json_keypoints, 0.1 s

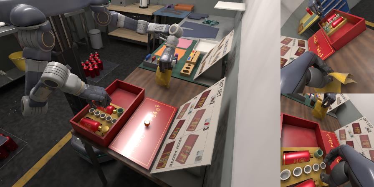R 378 -230 149, 0 0 -100, 65 76 0, 27, tips 15 26 124, 23 68 125, 7 68 125, -10 40 66, -21 39 59. L 510 212 130, 0 0 -100, 2 100 0, 0, tips 14 -36 125, 25 -50 125, 3 -50 126, -10 -43 56, -22 -42 51. Base. Camera 759 -550 631, -35 66 -66, 88 47 0
{"right": {"points": [378.1, -230.8, 268.8, 362.8, -248.3, 148.7, 393.3, -212.3, 148.9], "thumb": [15.4, 25.8, 123.9], "index": [23.3, 67.6, 125.3], "middle": [6.7, 68.4, 125.2], "ring": [-9.8, 40.0, 66.3], "little": [-21.0, 39.4, 59.3]}, "left": {"points": [510.2, 212.1, 250.3, 510.3, 222.4, 130.4, 509.9, 202.4, 130.3], "thumb": [14.3, -36.2, 125.4], "index": [25.1, -49.5, 125.5], "middle": [2.8, -49.8, 125.6], "ring": [-9.9, -42.8, 55.7], "little": [-21.6, -41.5, 50.8]}, "base": [0.0, 0.0, 0.000]}

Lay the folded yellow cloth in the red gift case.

{"right": {"points": [377.9, -230.8, 268.8, 362.7, -248.4, 148.7, 393.1, -212.4, 148.8], "thumb": [15.0, 25.6, 124.3], "index": [23.3, 68.3, 125.6], "middle": [6.0, 68.3, 124.7], "little": [-21.5, 39.5, 58.8]}, "left": {"thumb": [17.9, -63.9, 114.6], "index": [19.8, -37.9, 120.8], "middle": [5.1, -38.1, 119.2], "ring": [-9.7, -43.2, 55.6], "little": [-21.0, -40.7, 51.7]}, "base": [-0.1, 0.0, 0.000]}
